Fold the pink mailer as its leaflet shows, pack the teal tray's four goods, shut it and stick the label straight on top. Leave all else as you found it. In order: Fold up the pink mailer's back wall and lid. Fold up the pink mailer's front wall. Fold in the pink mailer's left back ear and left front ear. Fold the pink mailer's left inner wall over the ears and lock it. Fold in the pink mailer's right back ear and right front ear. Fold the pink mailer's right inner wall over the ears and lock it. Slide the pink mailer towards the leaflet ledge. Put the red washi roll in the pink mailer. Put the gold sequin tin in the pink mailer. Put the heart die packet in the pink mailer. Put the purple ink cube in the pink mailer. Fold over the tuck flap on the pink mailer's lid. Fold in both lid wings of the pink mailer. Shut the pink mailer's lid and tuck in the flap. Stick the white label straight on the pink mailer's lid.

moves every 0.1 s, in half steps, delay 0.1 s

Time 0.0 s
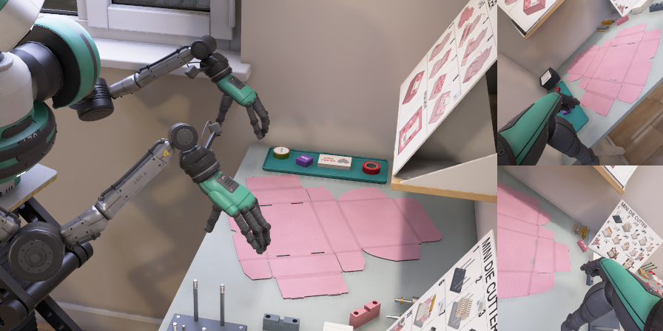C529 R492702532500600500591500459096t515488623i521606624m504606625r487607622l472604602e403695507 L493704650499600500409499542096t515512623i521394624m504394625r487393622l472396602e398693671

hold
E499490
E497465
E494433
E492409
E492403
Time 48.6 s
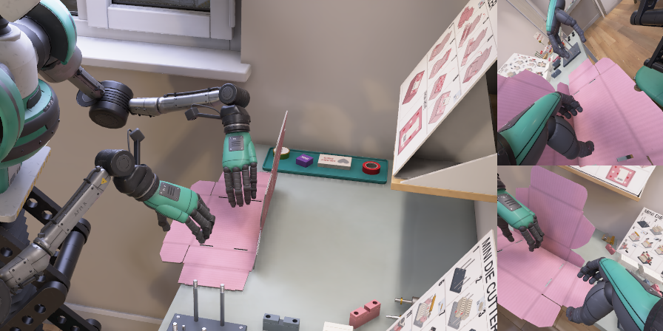C529 R464707549509596525599492492060t515509624i521584626m504585625r488585622l472587610e387695473 L491719597512599499505501600060t515490625i521416625m504415625r487415622l473416611e414688651

R444532624464482451500e505524564 L508510499502510498500
R452536609477476443500e497512528 L504514501
R462544591491470437500e493498493 L502518500
R471554570505462436500e491490468 L500520500
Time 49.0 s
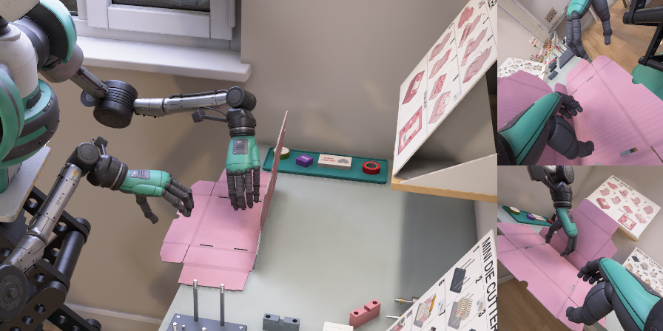C529 R455715573546588508588453512060t515509624i521584626m504585625r488585622l472587610e388700484 L493722597512599499511500599060t515490625i521416625m504415625r487415622l473416611e417687649

R478560557510460441500e500486465 L500520498
R492570535509470463500e507492483 L500520500
R505570519e508498501 L500518500
R509548506 L500518502
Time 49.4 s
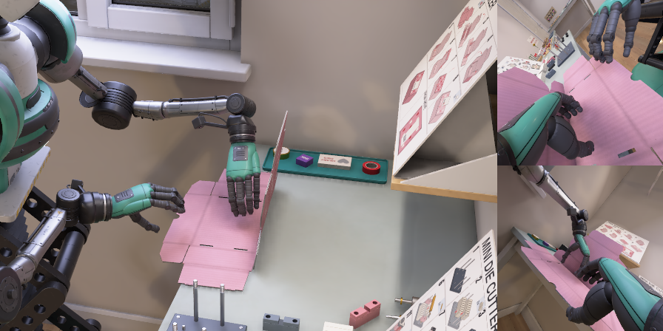C529 R453727582566572523567430525060t515509624i521584626m504585625r488585622l472587610e388699481 L493726597512599499511499599060t515490625i521416625m504415625r487415622l473416611e416687648

R508518501 L500516500
R517500497500500498500 L500516500
R531498495501500496500 L498516498
R539498497503500496500 L500516500
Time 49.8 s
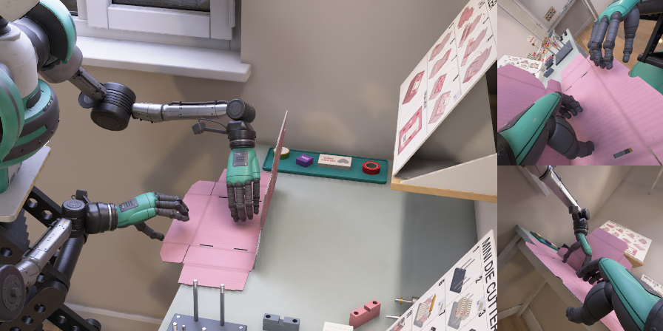C529 R456729582567571524566429524060t515509624i521584626m504585625r488585622l472587610e389699482 L493729597513599499511500599060t515490625i521416625m504415625r487415622l473416611e415688648

R537496498503502496500 L500518500
R523486498500506498500 L500520502
R508476499500512498500
R502466498500516500500 L500520502502500502500
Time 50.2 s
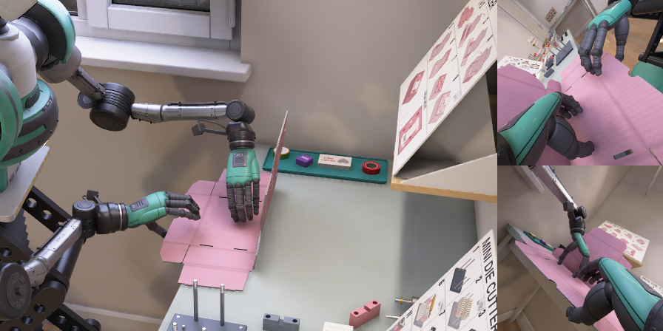C529 R461727582568569523566428522060t515509624i521584626m504585625r488585622l472587610e391699483 L493729596513599498511500599060t515491625i521417625m504415625r487415622l473416611e415688648

R504460499500518498500 Li500498501
R511456498500520498500t499502500
R517456497500520498500t499504500e501508527 Li500497501
R525456494500520500500t499506500 Li500497500
